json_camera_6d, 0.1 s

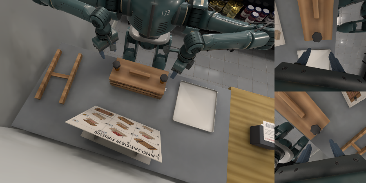R -147 -199 727, -5 37 93, -73 62 -28, 60. L 193 -101 709, -5 36 93, 53 -78 33, 60. Base. Camera 835, 6 -36 -93
{"right": {"position": [-0.147, -0.199, 0.727], "rotation": [0.680, 0.693, -0.239, -0.732, 0.622, -0.280], "gripper": 0.060}, "left": {"position": [0.193, -0.101, 0.709], "rotation": [-0.845, -0.514, 0.148, 0.532, -0.779, 0.332], "gripper": 0.060}, "base": [0.000, 0.000, 0.000]}

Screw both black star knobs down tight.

{"right": {"position": [-0.167, -0.218, 0.714], "rotation": [0.680, 0.695, -0.234, -0.731, 0.622, -0.280], "gripper": 0.060}, "left": {"position": [0.219, -0.107, 0.694], "rotation": [-0.845, -0.513, 0.151, 0.533, -0.780, 0.328], "gripper": 0.060}, "base": [0.000, 0.000, 0.000]}
